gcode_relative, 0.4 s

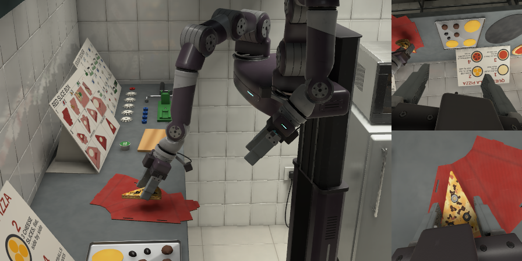R 493 85 969, 50 0 -87, 2 -100 2, 59. L 267 417 1232, 67 -11 -73, 36 91 19, 94. Base. Camera 692 1539 1824, -22 -89 -41, -97 24 0

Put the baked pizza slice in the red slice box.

T1 G91 G1 X0.7 Y6.5 Z-1.1 A0.1 B0.5 C-0.7 S55.7
T2 G91 G1 X-0.3 Y-0.5 Z0.3
